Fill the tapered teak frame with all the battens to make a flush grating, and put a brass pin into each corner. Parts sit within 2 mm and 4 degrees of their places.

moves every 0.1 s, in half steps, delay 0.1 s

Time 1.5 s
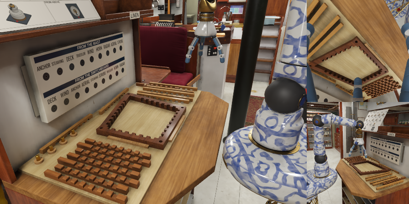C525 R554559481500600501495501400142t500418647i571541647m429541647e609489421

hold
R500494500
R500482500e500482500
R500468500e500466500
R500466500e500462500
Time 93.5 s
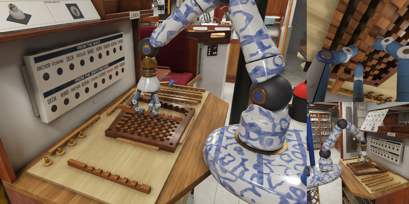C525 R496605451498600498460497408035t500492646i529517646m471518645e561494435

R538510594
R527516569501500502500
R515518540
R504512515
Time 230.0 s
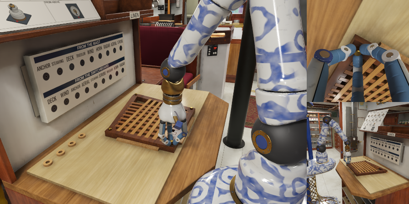C525 R514611403499600501407499538009t500487647i511506647m489506647e553486366

Rt500498499i502501499m498501499
Rt500497499i502501499m498501499
Rt500493500i507504500m493504500
Rm493504500
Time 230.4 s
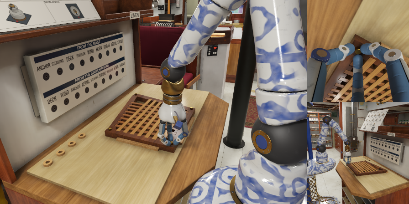C525 R514611403499600501407499538014t500484646i512507646m488507647e553486366

hold
Rt500498500
Rm499500500
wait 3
R500486500t500496500i504502500m496502500
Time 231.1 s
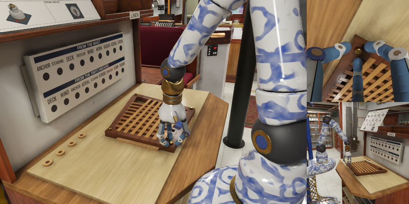C525 R514611403499600501407499538027t500478647i518511647m481511647e553486366

R500470500t500490500i509505500m492505500
R503446497t500485500i513508500m487508500
R506428498t500484500i514508500m486509500
R509414495
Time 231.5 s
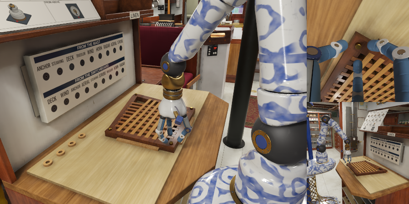C525 R515605403499600501407499538043t500470647i525515647m475514647e555484361

R510410494
R510414494
R510422497i501501500m499500500
R509442498
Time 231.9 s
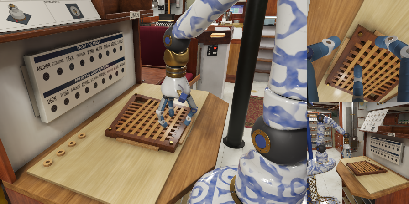C525 R517587402499600501407499538066t500459647i535520647m465521647e560482346

R506462498
R502482499
hold
hold
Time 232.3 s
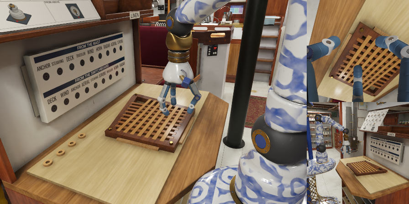C525 R518578401499600501407499538066t500459647i535521647m464521647e562481341

hold
hold
hold
hold
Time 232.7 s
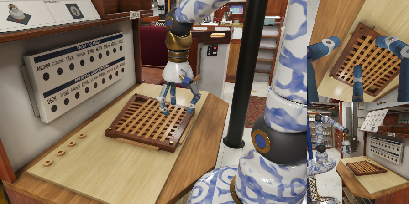C525 R518578401499600501407499538066t500459647i535521647m464521647e562481341

hold
hold
hold
hold
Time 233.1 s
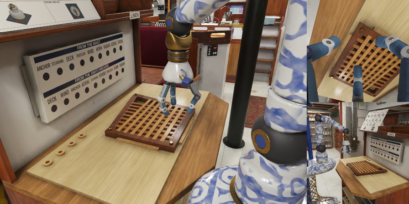C525 R518578401499600501407499538066t500459647i535521647m464520647e562481341

done
